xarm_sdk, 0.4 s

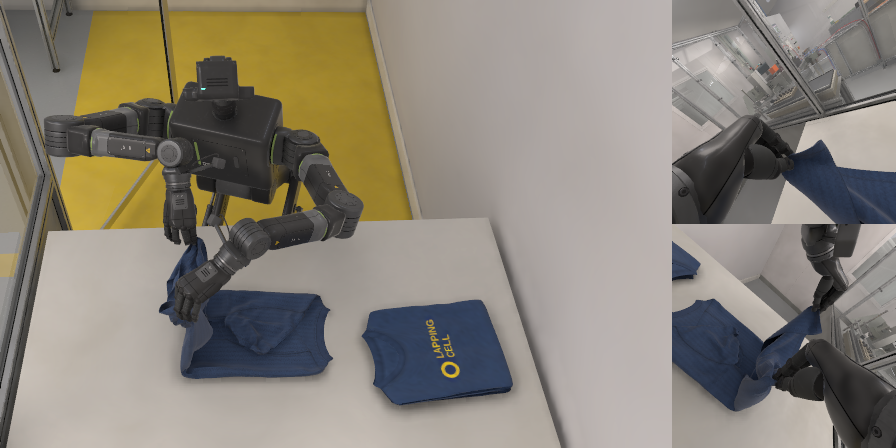R 462 40 1050, 6 3 -100, 92 38 7, 0, tips 15 46 125, 23 51 126, 7 45 124, -13 47 122, -28 49 109. L 688 113 1096, 29 -23 -93, -74 56 -37, 0, tips 14 -39 126, 21 -54 127, 1 -53 127, -13 -47 122, -28 -49 109. Base. Camera 1513 538 2465, -65 -9 -76, -22 97 8
right.set_servo_cartesian([461.5, 40.2, 1049.8, 176.2, -0.1, 112.6])
right.set_gripper_position(0)
right.move_thumb(15.3, 46.0, 124.7)
right.move_index(23.4, 51.2, 126.0)
right.move_middle(6.7, 45.3, 123.9)
right.move_ring(-12.9, 47.3, 122.1)
right.move_little(-27.7, 49.3, 109.4)
left.set_servo_cartesian([687.8, 113.0, 1095.5, -158.0, -0.3, -127.6])
left.set_gripper_position(0)
left.move_thumb(14.1, -39.3, 125.7)
left.move_index(21.1, -54.3, 126.8)
left.move_middle(0.8, -53.1, 126.9)
left.move_ring(-12.6, -47.2, 121.7)
left.move_little(-28.0, -49.1, 109.2)
base.move(0.0, 0.0, 0.0)

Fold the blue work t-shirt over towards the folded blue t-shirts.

right.set_servo_cartesian([460.0, 8.6, 1050.8, 176.2, -0.1, 107.9])
right.move_thumb(20.0, 80.9, 106.4)
right.move_index(18.1, 28.3, 115.5)
right.move_middle(4.6, 39.3, 120.0)
right.move_ring(-12.9, 48.1, 122.1)
right.move_little(-27.6, 50.0, 109.4)
left.set_servo_cartesian([692.1, 62.1, 1096.1, -157.7, -0.5, -132.4])
left.move_thumb(19.4, -77.4, 105.8)
left.move_index(19.0, -31.0, 116.4)
left.move_middle(4.6, -40.5, 120.2)
left.move_ring(-12.6, -47.1, 121.7)
left.move_little(-27.9, -49.8, 109.2)
base.move(2.7, -6.3, 4.2)
